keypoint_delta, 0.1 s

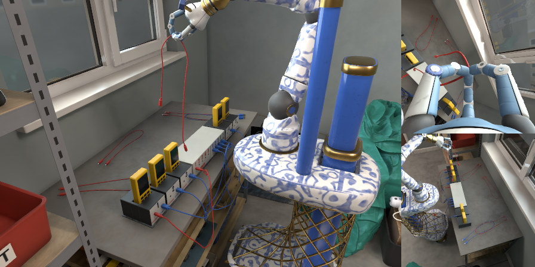R -102 152 1024, -79 57 24, -2 -41 91, 0, tips 0 -6 132, 7 5 135, -5 4 131. Base. Camera 1501, -2 47 88, 100 4 0

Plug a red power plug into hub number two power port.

R500500500500507482500491517t500518483i474484469m522487477 B500500500
